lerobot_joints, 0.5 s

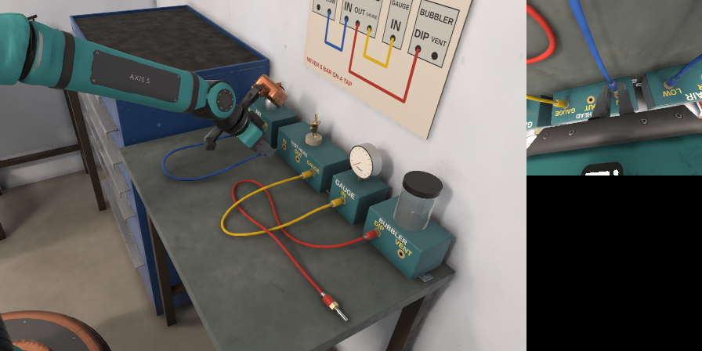R joints -3 3 115 -20 22 27, 790 8 48, 66 -10 -75, 14 99 0, 13. Camera 232 -662 606, 51 62 -59, 79 -61 4
{"j1.pos": -2.9, "j2.pos": 2.7, "j3.pos": 114.8, "j4.pos": -19.8, "j5.pos": 22.5, "j6.pos": 26.7, "grip.pos": 12}

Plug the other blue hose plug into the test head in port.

{"j1.pos": -2.9, "j2.pos": 3.8, "j3.pos": 113.9, "j4.pos": -21.9, "j5.pos": 21.0, "j6.pos": 28.7, "grip.pos": 0}
